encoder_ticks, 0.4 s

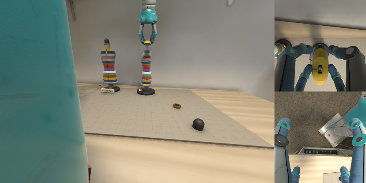R joints 134 64 -90 100 -36 115 153, 312 -221 369, -28 -20 -94, -9 98 -19, 126, tips 0 -73 123, 72 0 123, 0 72 123, -72 0 123. L joints 131 88 -115 92 -84 87 27, 490 505 295, 26 31 -91, 96 5 29, 44, tips 0 28 123, 27 0 123, 0 -29 124, -29 0 124. Torso joints 374. Base. Head 56 18. Camera 130 77 189, 54 78 -31, 82 -57 0
3574,2775,1022,3188,1634,3361,3790,126,0,-73,123,72,0,123,0,72,123,-72,0,123,3542,3049,736,3090,1090,3041,2357,44,0,28,123,27,0,123,0,-29,124,-29,0,124,374,0,0,2048,2680,2256

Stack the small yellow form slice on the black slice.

3573,2776,1022,3189,1633,3360,3790,126,0,-73,123,72,0,123,0,72,123,-72,0,123,3533,3057,699,3128,1079,2993,2385,29,0,28,123,27,0,123,0,-8,116,-8,0,116,374,0,0,2048,2678,2256
